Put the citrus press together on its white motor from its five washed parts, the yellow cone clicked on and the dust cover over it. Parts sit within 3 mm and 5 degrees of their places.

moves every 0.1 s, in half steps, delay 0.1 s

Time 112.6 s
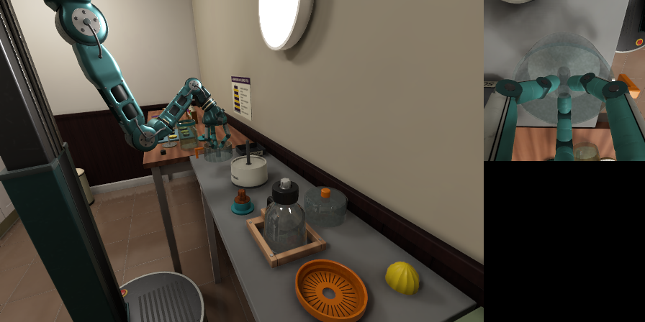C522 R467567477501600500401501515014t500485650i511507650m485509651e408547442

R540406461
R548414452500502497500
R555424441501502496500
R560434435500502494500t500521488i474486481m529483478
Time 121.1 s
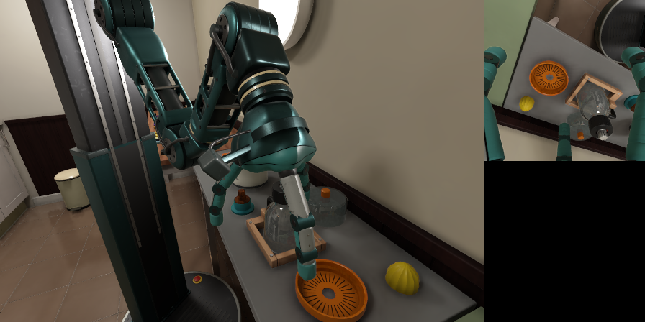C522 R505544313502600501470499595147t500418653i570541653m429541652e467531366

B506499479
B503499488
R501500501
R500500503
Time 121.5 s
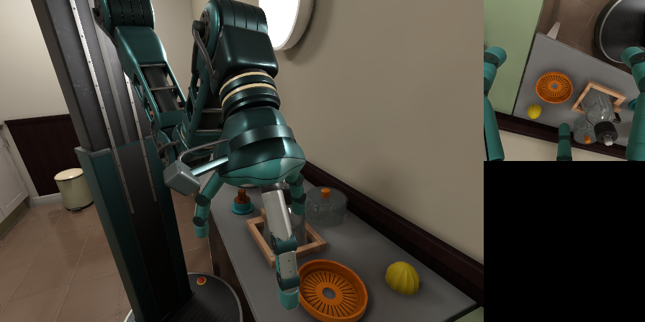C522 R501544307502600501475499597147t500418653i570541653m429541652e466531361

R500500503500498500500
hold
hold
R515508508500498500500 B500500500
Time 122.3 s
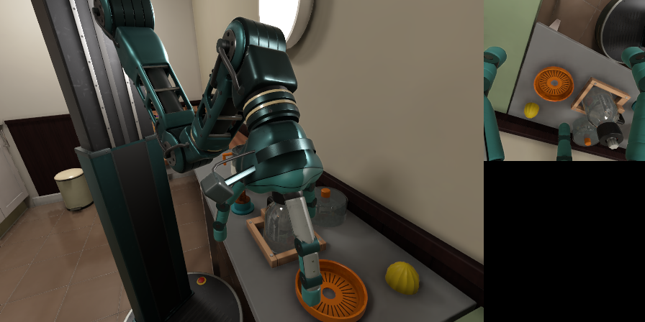C522 R508550312501600501471499596147t500418653i570541653m429541652e467533365

R563574537500492500500
R563578537497492500500
R563576537499492499500
R557578535500492500500
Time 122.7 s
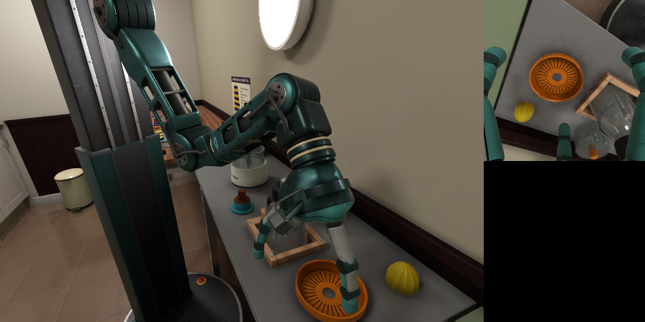C522 R522567320500600500465500594147t500418653i570541653m429541652e469536373

R551574530500492500500
R537562522499494499500
R522544511
R507524504499498499500
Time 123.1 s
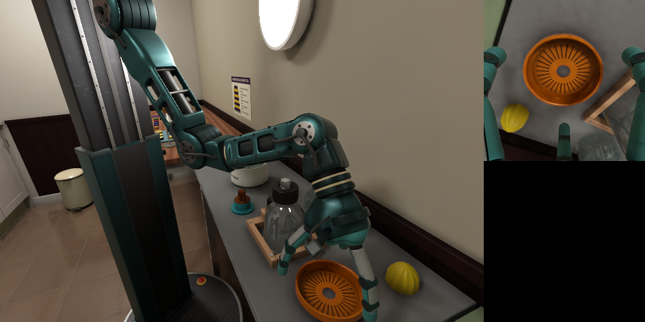C522 R532582326499600500461499592147t500418653i570541653m429541652e471536377

R501506501
hold
hold
R499518501t500503500i498499500m503498500
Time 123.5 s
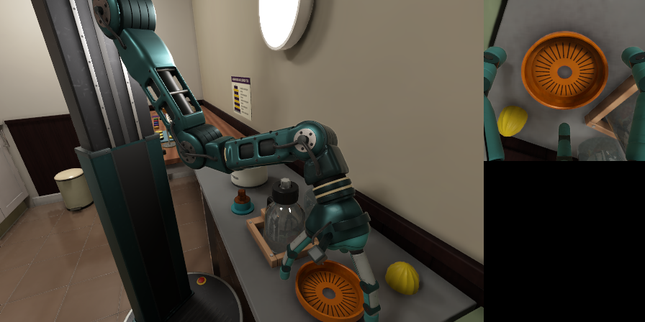C522 R533583326500600500460500592147t500418653i570541653m429541652e471536378

R499536501t500509500i493496500m508495500
R499536501t500512500i490494500m511494500
R500524500t500510500i491495500m510494500
R500512500t500507500i497498500m505497500
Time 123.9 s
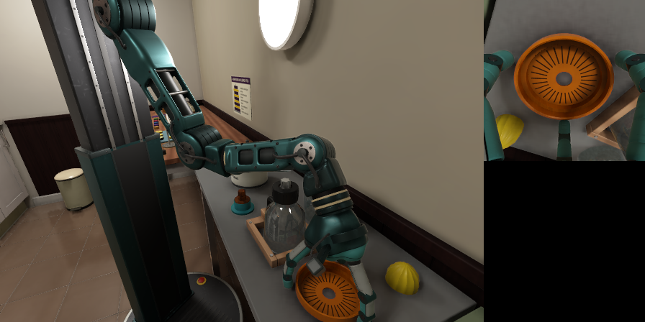C522 R533590326500600500460500592127t500428653i562536653m438536652e470537378

Ri497498499m503498500
Rt500505502i484491501m517490501
Rt500520502i465480498m535480497
Rt500530501i456475494m545474493
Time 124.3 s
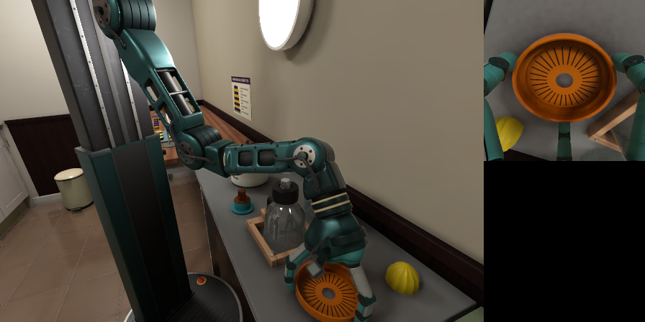C522 R533590326500600500460500592118t500432653i558534653m442533652e470537378

Rt500524501i463479497m537478496
Rt500517501i472484499m529483498
R500492500t500512501i477487501m523486500e501488499
R500476500t500508501i482489501m519489501e501472499
R500462500t500505501i485491501m515491501e501460499
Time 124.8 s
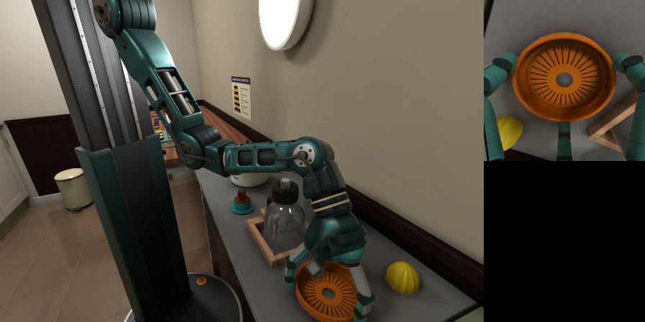C522 R533590326500600500460500592117t500432654i558533653m443533652e470536378

R500460500t500504500i487492501m513492501e501460499
R500472500i488493501m512492501e501472499
Ri488492501m512492501
Rt500505501i488492501m513492501
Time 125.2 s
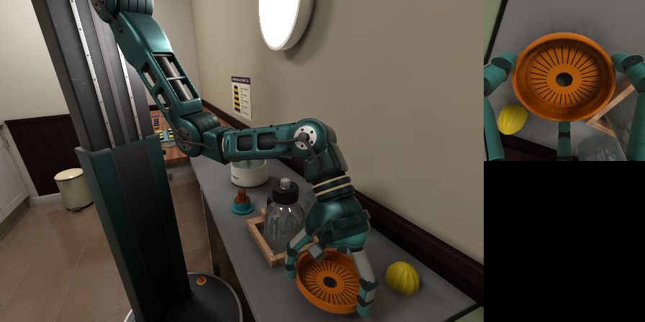C522 R533582326500600500460500592118t500431654i558534653m443533653e470529378

Ri488492501m513491501
R500498500t500506501i487491501m514491501
Rt500507501i486490501m515490501
R499494501t500508501i485489501m516489501
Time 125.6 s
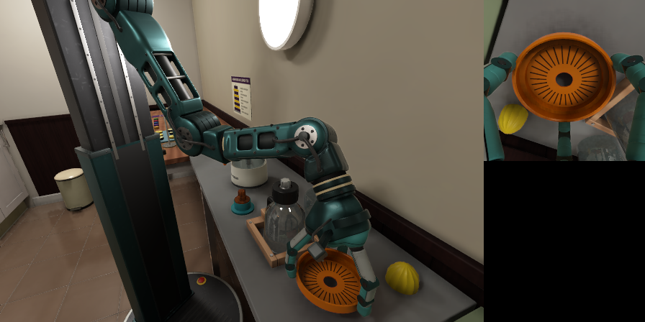C522 R533582326500600500460500592118t500431654i558534653m443533653e470529378

R500480500i485489501m516489501
R500460500i485489501m516489501
R499434504i484489501m516489501
R497414513500496500500i484488501m516489501
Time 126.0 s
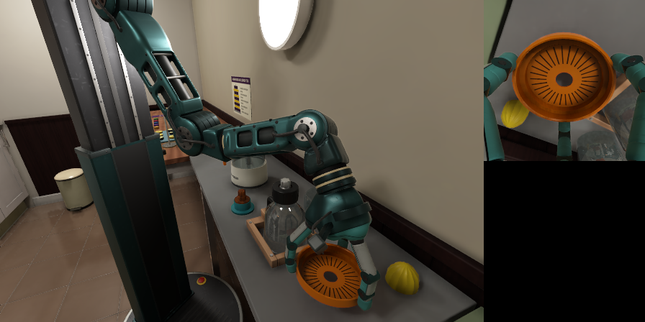C522 R533578326500600500460500592118t500431654i558534653m443533653e471529378

R493402526503490500500i484488501m516488501
R490400539501484501500i484488501m516488501
R483410555500476500500i484488501m516488500
R479424572501470501500i484488501m516488500
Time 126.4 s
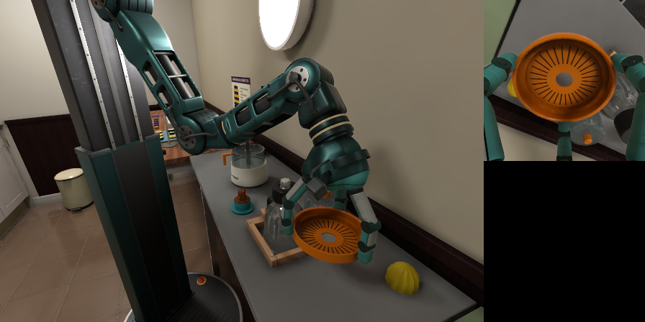C522 R531557331500600500454500589118t500431654i558534653m443533653e472528378

R474444587501468501500i484488501m516488500
R473462597501466501500i484488501m516488501
R472478604501464501500i485487501m516488501
R471488605501464501500i485487501m515488501
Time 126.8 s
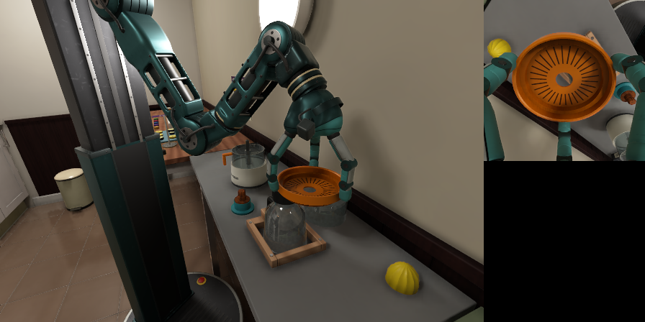C522 R526544349501600500435501576118t500431654i558534653m443533653e470531384

R471498605501464501500i485487501m516488500
R470502607501464501500i485487501m516487500
R470504607501466501500i485487501m516487500
R470504607501466501500i485487501m515487501
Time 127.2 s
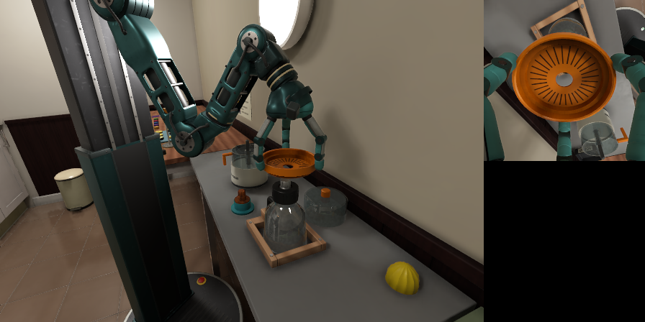C522 R520543372501600500417501555118t500431654i558534653m443533653e463535394

R470504607501464501500i485487501m515487501
R470504607501464501500i485487501m515487501
R471504605501464501500i485486501m515487500
R471504605501466501500i485486501m515487500
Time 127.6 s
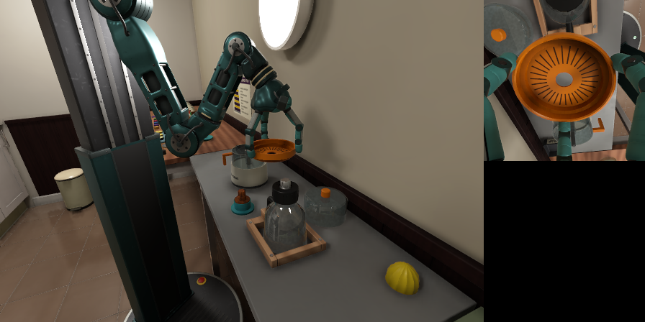C522 R513543395500600499405500532118t500431654i558534653m443533653e455538402

R470504607501466501500i485486501m515487500
R470504607501466501500i485486501m515487501
R471506605503468500500i485486501m515487501
R471506605503474500500i486486501m515487501
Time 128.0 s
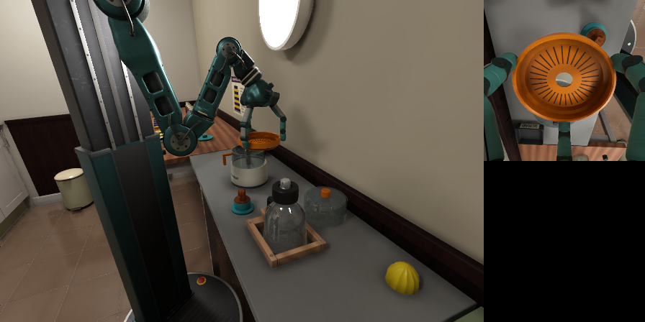C522 R506544418500600499400500506118t500431654i558534653m443533653e451539408

R472508604501482501500i486486501m515487500
R476512594501488501500i485486501m515487500
R481514569i485486501m515487500
R487514545i486486501m514487501
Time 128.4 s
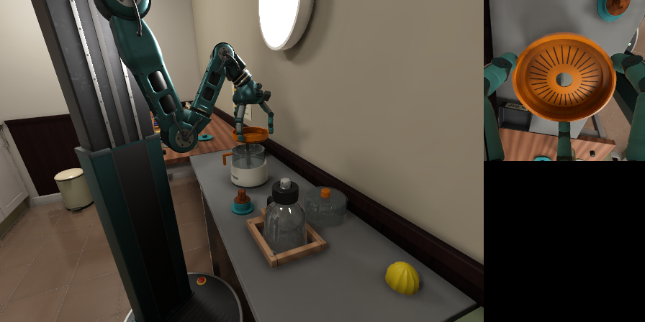C522 R500546440500600499400500491118t500431654i558534653m443533653e448539414

R493508520i486486501m514487501
R499502504i486486501m514487501
Ri486486501m514487501
Rt500508501i486486501m514486500
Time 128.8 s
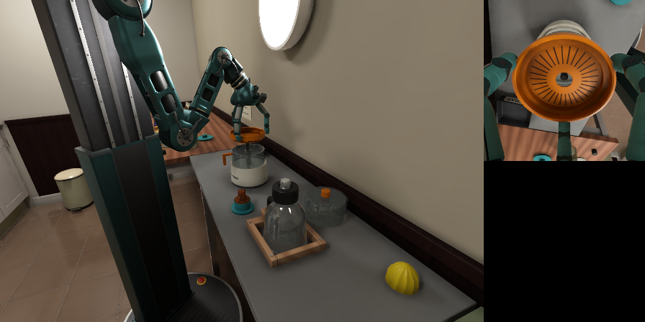C522 R498548446500600500400500491118t500431654i558534653m443533653e447539415

R500506500500498500500i486485501m514486500
R496524502501498499500i486485501m514486501
R496540502501500496500i486485501m514487501
R497542500i486485501m514487501
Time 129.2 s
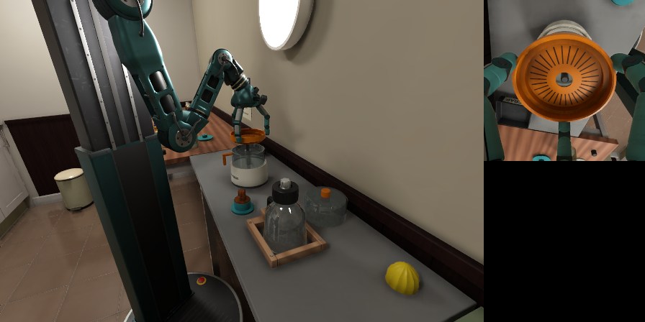C522 R498550446500600500401500490118t500431654i558534653m443533653e446539413

R497534500i486485501m514486501
R499524501i486485501m514486500
R501518501i486485501m514486500
R501514501t500509501i486485501m514486501
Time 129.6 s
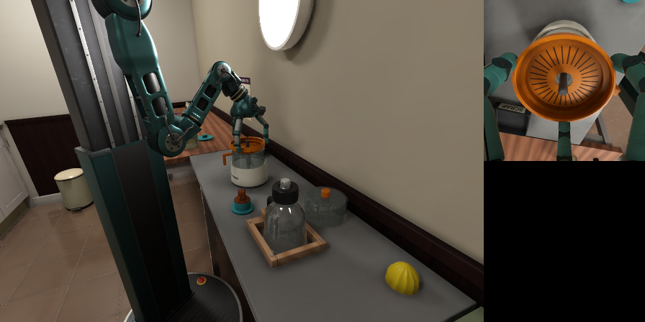C522 R498558446502600500401502490118t500431654i558534653m443533653e440540409

R500512500i486485501m513487501
R499506499t500508501i487485501m513487501
Ri486485501m513486500
Ri486485501m513486500
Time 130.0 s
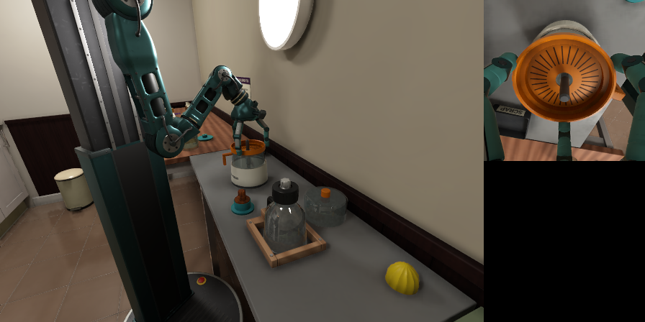C522 R498560447502600500401502490118t500431654i558534653m443533653e439540408

Ri487485501m513486500
Rt500506501i491491501m508491501
Rt500501500i498498500m502498500
Rt500499500i501500500m499500500
Rt500498500i501501500m499501500
Rt500498500i501501500m499501500
Rt500498500i502501500m498501500
Rt500494499i506503500m493504500
Rt500491499i509505500m490506500
hold
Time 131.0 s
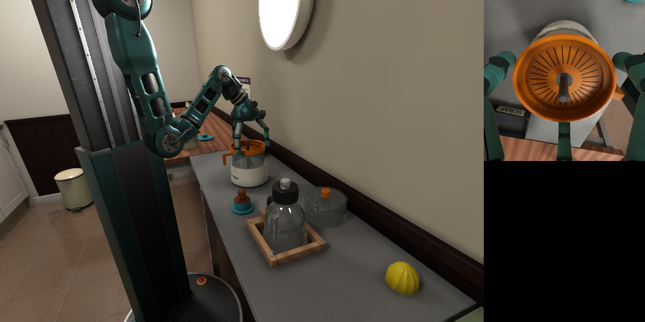C522 R498560446502600500401502490127t500427654i562536653m439535653e439541408

hold
hold
hold
hold
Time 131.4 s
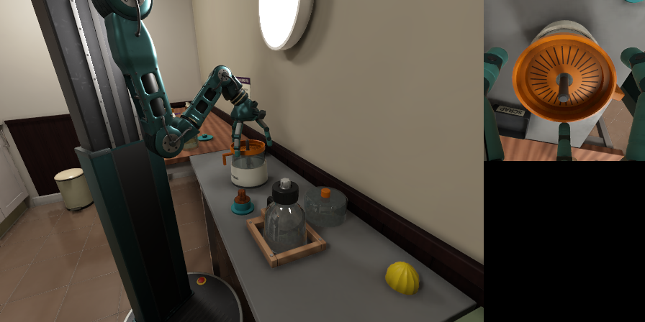C522 R498560446502600500401502490144t500419653i570540653m430540652e439541408

hold
R500480500t500502500i499500500m501499500
R503458497t500507500i494497500m506496500
R515446484t500512499i490494500m511494500
R529448467499502501500i490494500m510494500
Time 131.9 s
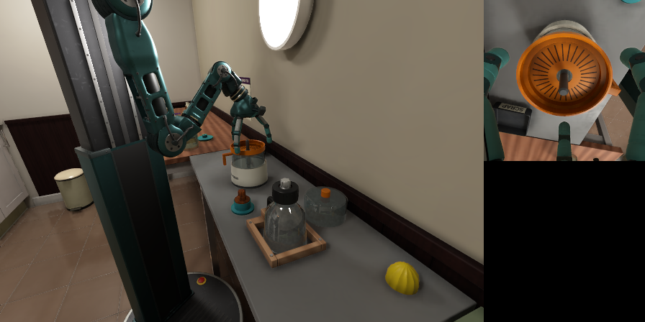C522 R498556446502600501401502490140t500422653i568539653m432539653e441540410

R548460446499506501500t500507500i490495500m510494500
R561472428500508500500t500505500i490494500m510494500
R566484420500512500500t500505500i490494500m510494500
R567492418500516500500t500506500i490494500m510494500
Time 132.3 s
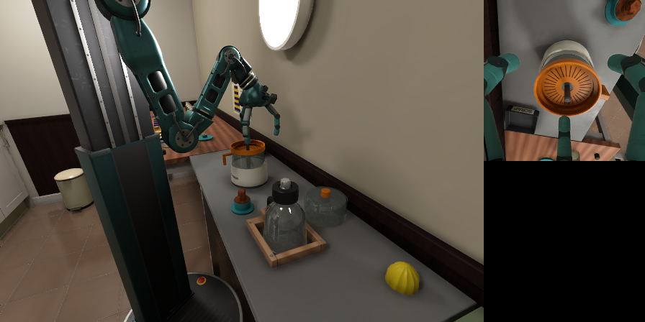C522 R508547435501600501400501494112t500433653i555532653m445532653e451539412

R567498418500520500500t500507500i490494500m510494500
R567500418499522499500t500508500i492495500m504497500
R567504418499522499500t500509500i496498500m504498500
R567504418499522499500t500509500i497498500m503498500
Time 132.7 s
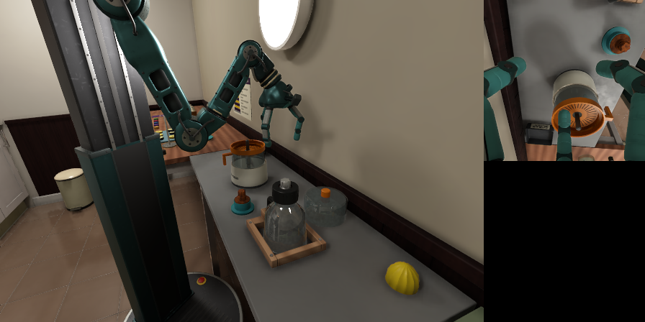C522 R522546417501600501400501508089t500442653i543525653m456525652e460536408

R564504415499522499500t500508500
R563504414499520499500t500506499i489493498m511493498
R561504413500520500500t500501500i499500500m501499500
R559504413500522500500t500501500
